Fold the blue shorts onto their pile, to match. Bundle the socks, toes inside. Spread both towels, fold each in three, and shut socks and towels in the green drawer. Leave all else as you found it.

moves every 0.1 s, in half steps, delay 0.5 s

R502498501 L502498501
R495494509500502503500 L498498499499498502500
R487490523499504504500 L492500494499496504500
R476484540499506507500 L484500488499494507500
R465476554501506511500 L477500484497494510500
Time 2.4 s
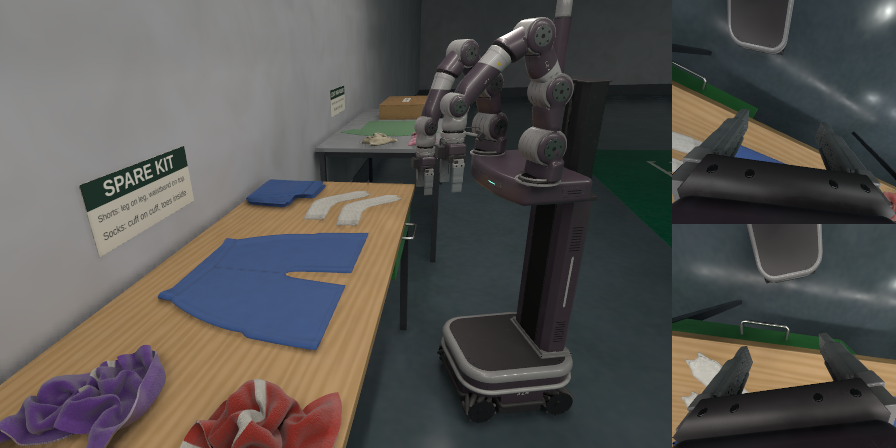C522 R577625627501600500509500400094e608509644 L581599554501600500508500400094e633499564

R459472565502508514500 L472500481497492513500
R455470571502510514500 L469500478496490515500
R454468575502510514500 L467500477496488515500
R452466577502512514500 L467500477496490515500
R451466576503512515500 L470498477496490515500
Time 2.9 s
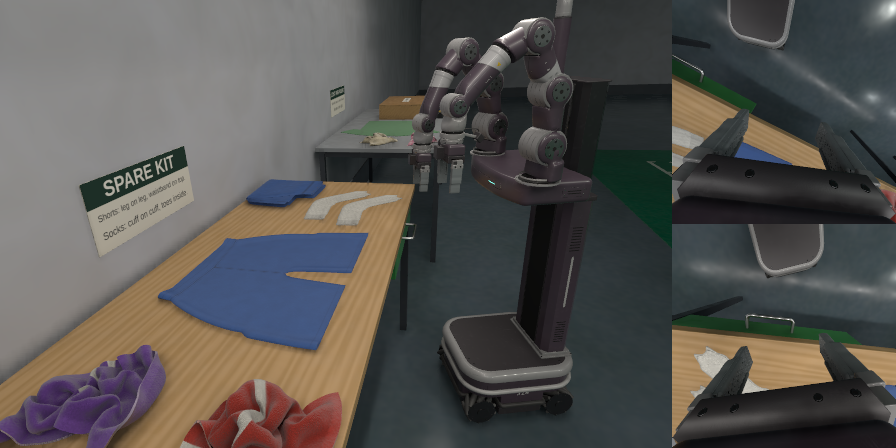C522 R572622635496600500505500400094e610507649 L577600551496600499512499401094e632499564

R452468574503510515500 L470498477496490515500
R454468575503510515500 L469500475498490516500
R452466577502512517500 L467500477498488516500
R455468574503512515500 L469500478496488515500
R456470569502510514500 L472498478495490513500
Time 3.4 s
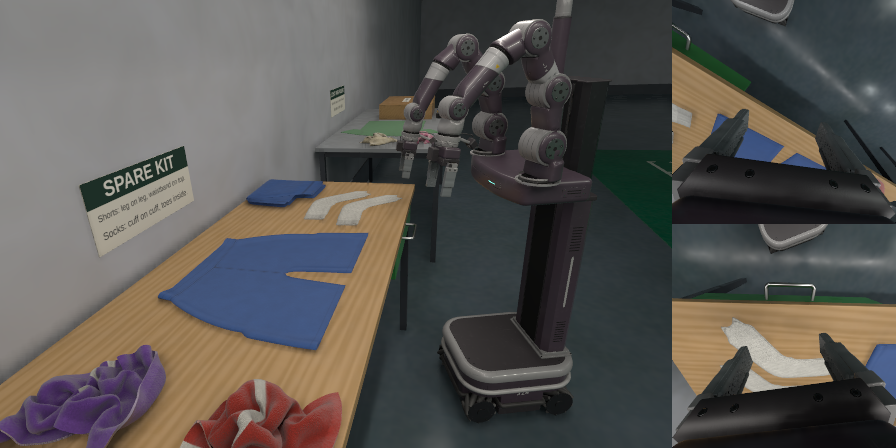C522 R559614654483599501495501400094e612504659 L568600545484599495521499402094e630500562

R464474558501508511500 L476498482497494510500
R474480546503506510500 L483498486498494509500
R483486528502504507500 L492498491
R496492512 L498498496
R500496503 L501498498500500503500
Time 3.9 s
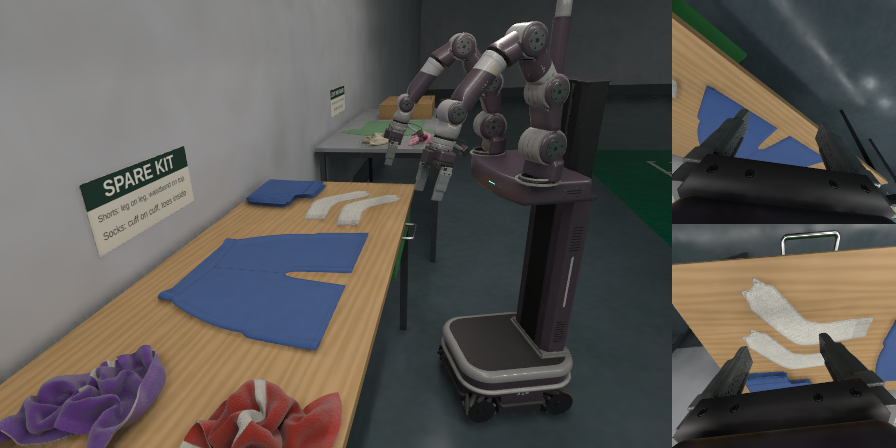C522 R546606673471595504485500401094e612504666 L559601539472595490531499405094e627501560

hold
hold
hold
hold
R503498500
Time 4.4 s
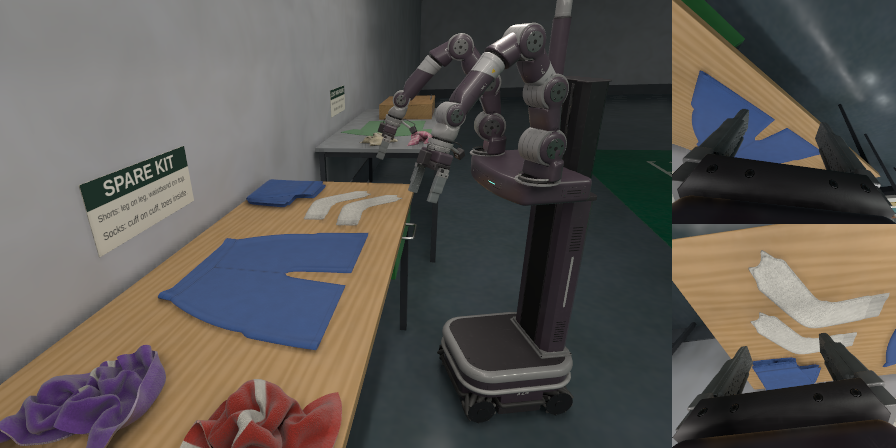C522 R542603680467594506482500402094e612504668 L556601537468594489534500406094e626502560

L504498501
R504496498
hold
R503498500
hold
R502498501 L503496500
R502492501e500492500 L503490500e500494500
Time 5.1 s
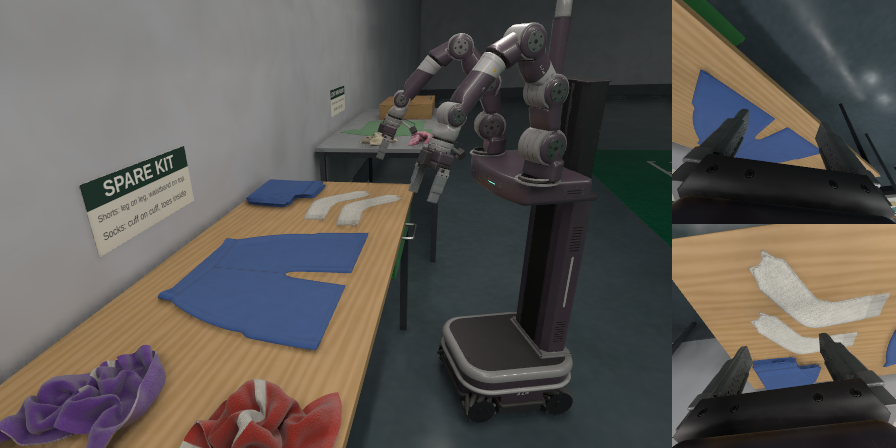C522 R542603680467594506482500402094e612504668 L556600537467594489534500406094e626502560

R503482500e500482500 L503482500e499484502
R503470500e500472500 L502472501e497472500
R503462500e500462500 L502462501e497462500
R502452501e500456500 L503452500e500456500
R502444501e506452499 L503444500e504454501
R503446500e506454499 L503446500e503454502
R503454500e500456500 L503452500e500456500
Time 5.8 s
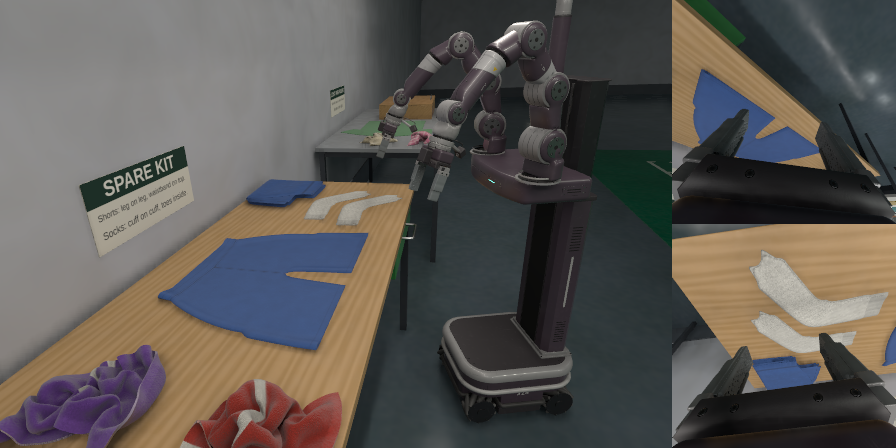C522 R542601680466594506482500402094e613500667 L557598537467594489534500406094e626498560

R500454500e497456500 L502454501e500456500
R500454500e500456500 L500454500e499456502
R503454500e500456500 L502454501e500458500
R504458501e499458502 L503458500e497458500
R504458501e497458500 L503458500e497458500
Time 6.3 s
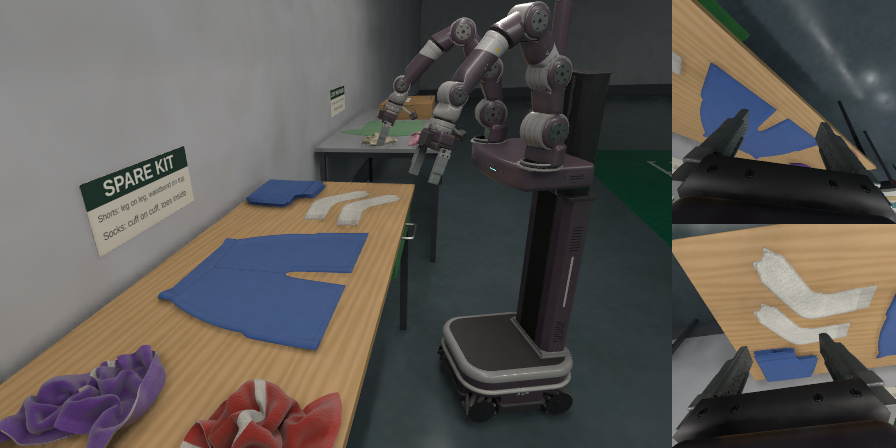C522 R542587680466594506482500402094e613488667 L557585537467594489534500406094e627486560

R503454500e500456500 L503454500e500456500
R501454498e500456500 L503454500e500456500
R503456500e498458499 L503456500e497458500
R503458500e500458500 L503456500e497458500
R502456501e500458500 L502456501e499458502
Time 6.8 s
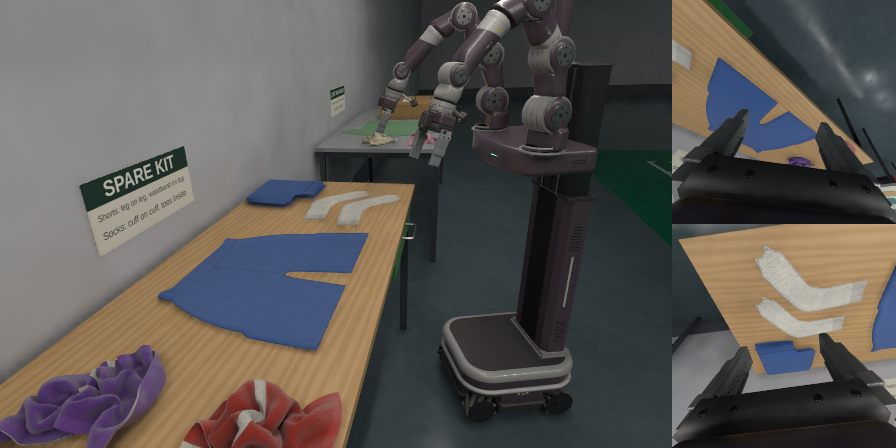C522 R542576680467594506482500402094e613476667 L557573537467594489534500406094e627474560

R502456501e500458500 L503456500e500458500
R503456500e500458500 L503458500e500458500
R503458500e497458500 L503460500e497460500
R503466500e494460501 L503466500e494460498
R503478500e493470502 L502476501e493468499
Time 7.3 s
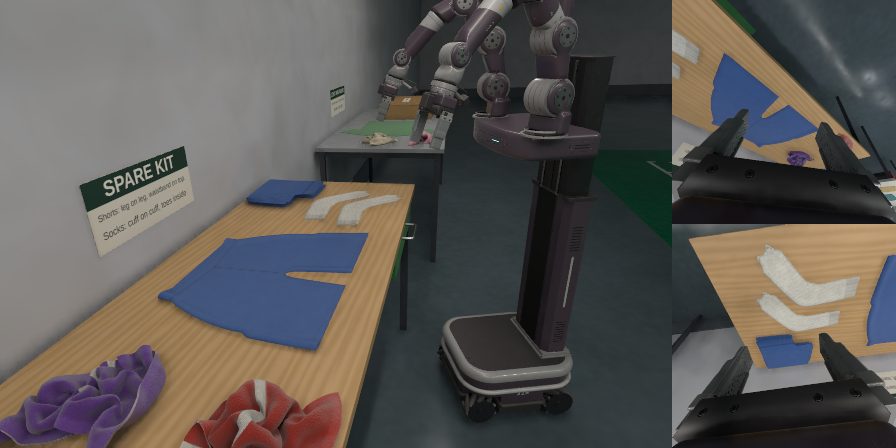C522 R542564680467594506482500402094e613464667 L556561537467594489534500406094e627462560

R503488500e497484500 L502488501
hold
hold
hold
hold
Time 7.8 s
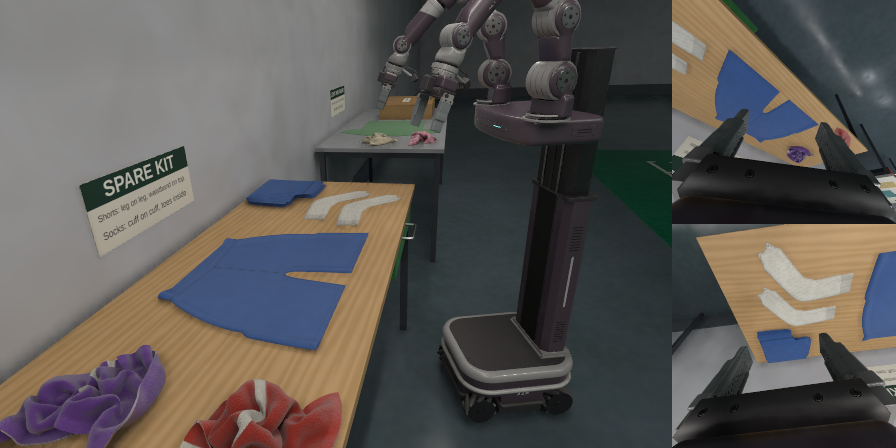C522 R542554680467594506482500402094e612454668 L556551537467594489534500406094e626452560

hold
B503502498
L503498500 B509508493
B518515487
B527522480
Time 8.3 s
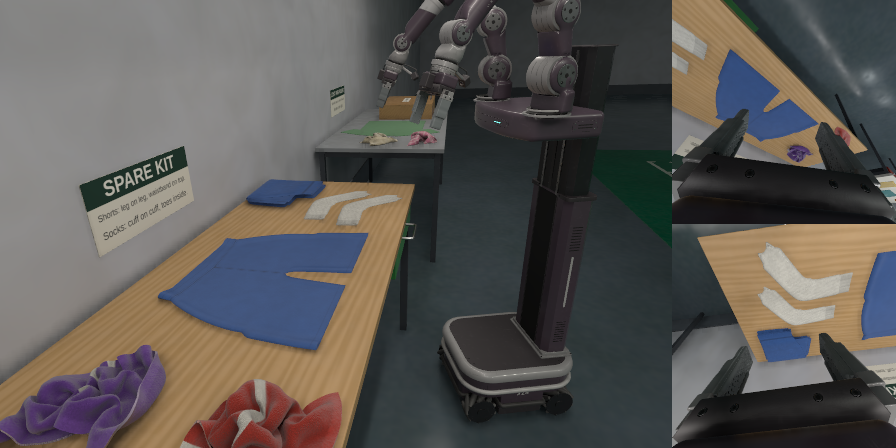C522 R542553680466594506482500402094e612453668 L556551537467594489534500406094e626452560

B535528475
R492500494 B541534470
B546537466
B549540464
B552541463
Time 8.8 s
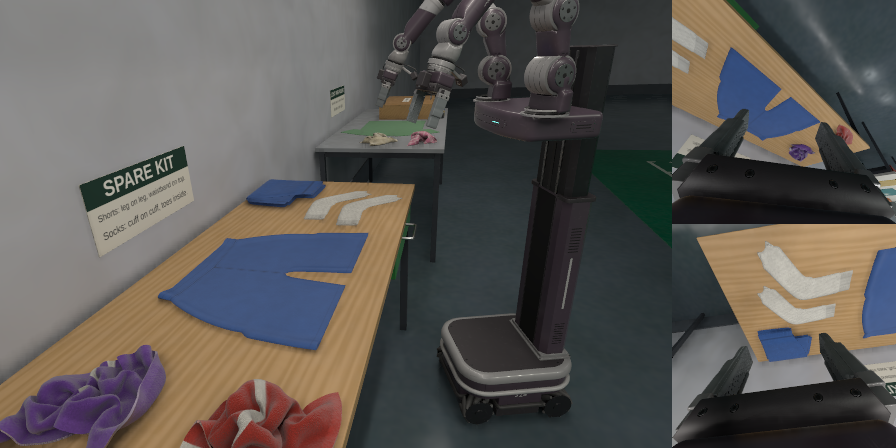C522 R540553679466594506480499402094e608453663 L551550536467594489531500405094e617452555

B552542462
B551541462
B549539464
B545535467
B539531471
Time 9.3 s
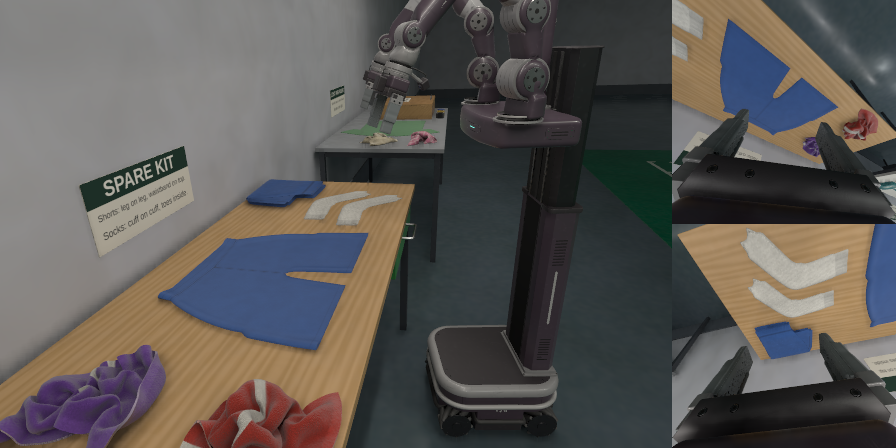C522 R525553672468594511468500405094e590453648 L518550528466594494520500402094e586452539

B532526477
B524521482
B516514488
hold
hold
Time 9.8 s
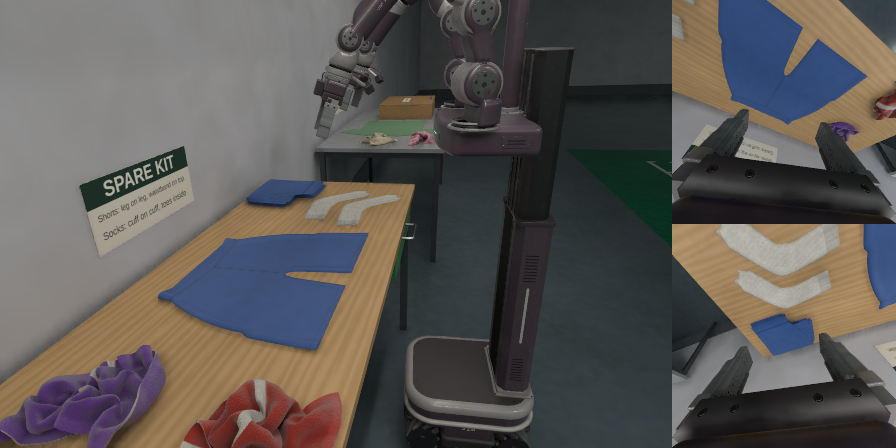C522 R507553667470594515456500410094e571453636 L481551526466594498506501400094e553452529

hold
hold
hold
hold
hold
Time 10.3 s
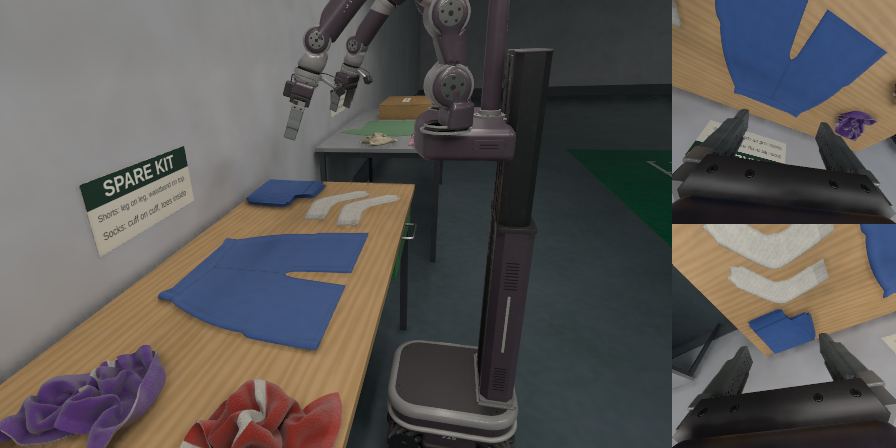C522 R501553666470594517451500413094e565453632 L469551526466594500502501400094e543451526

hold
hold
hold
hold
B500504496
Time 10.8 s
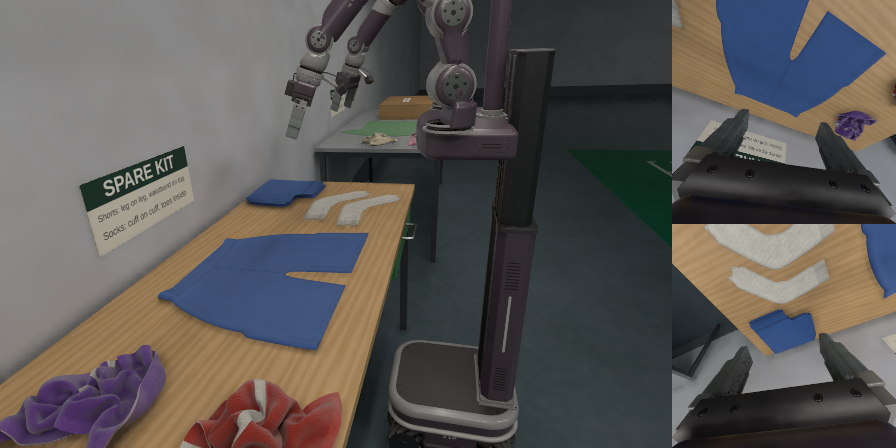C522 R502553667470594516451500413094e565453633 L469551527466594500502500400094e543452526

B499512487
B498523476
B497534466
B496543456
B496551448
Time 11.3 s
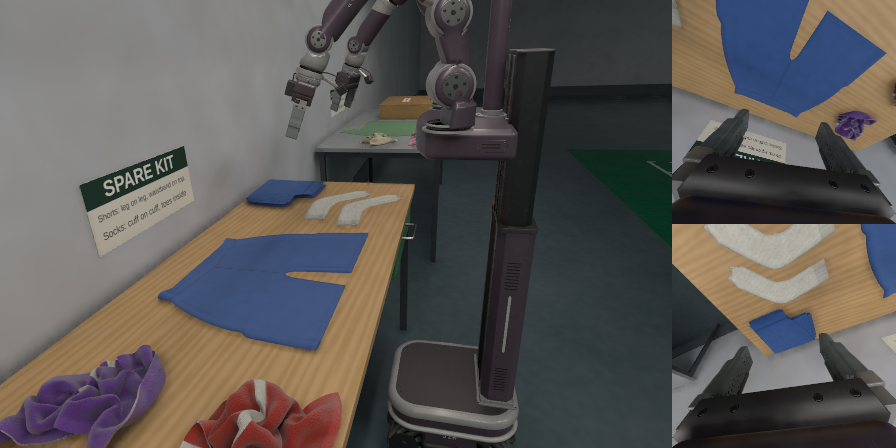C522 R502553667470594516451500413094e565453632 L470550527465594500502500400094e542452526

B496557441
B496562436
B496565432
B497567430
B497568430
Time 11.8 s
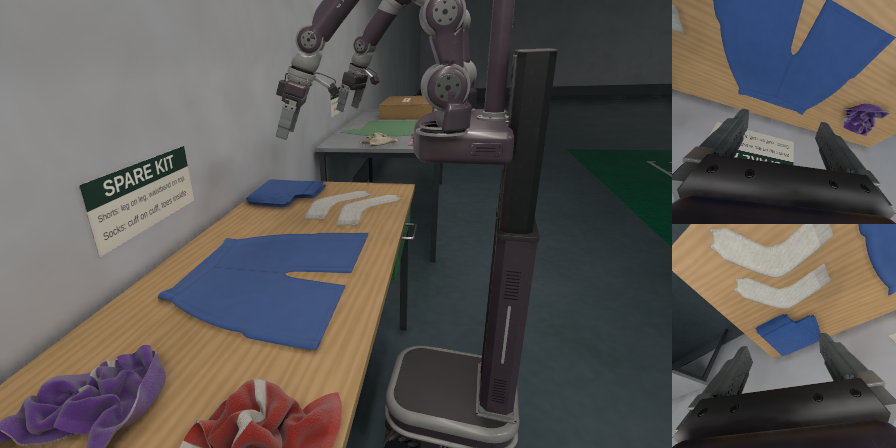C522 R512553661472594520441500419094e570453617 L463550526466594504489500401094e533452514

B496566432
B496562436
B497557441
B497551448
B497542456
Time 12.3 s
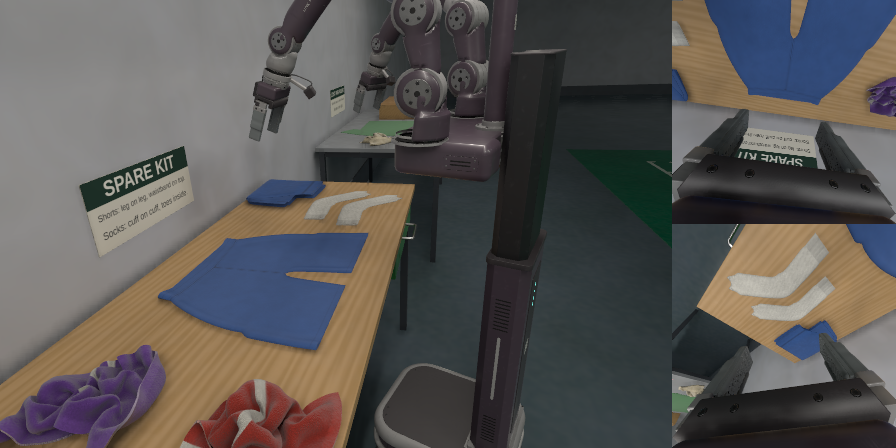C522 R529553645478594526423500436094e575453588 L448550527468594512465500406094e513452498

B497533465
B498524475
B498513486
hold
hold
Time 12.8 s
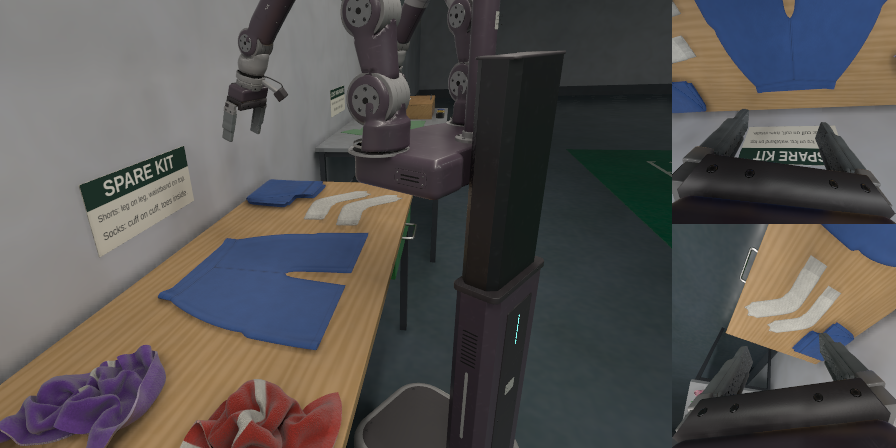C522 R539553627485594531411500455094e572453563 L434551530471594519445501416094e493452488

hold
hold
hold
hold
hold
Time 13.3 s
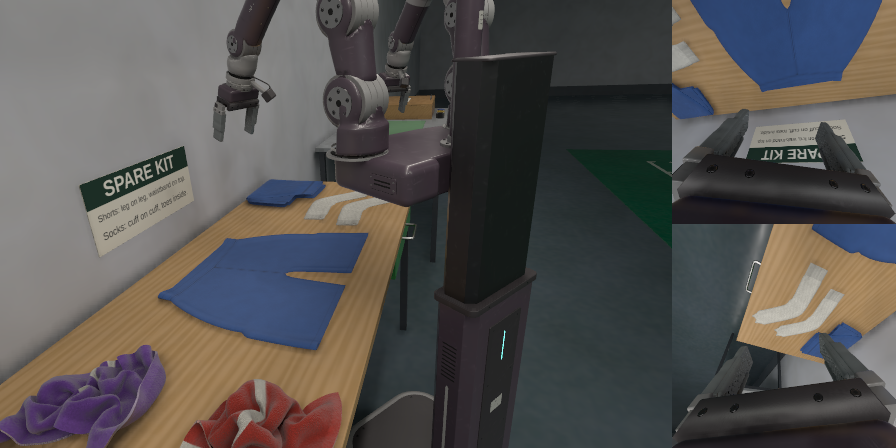C522 R542553623487594531408500461094e571453558 L431551532473594521440501420094e489452487

hold
hold
R503502500 L503500500
R501510498e500512500 L501510498e500512500
R500522497e501526498 L500524497e500526500
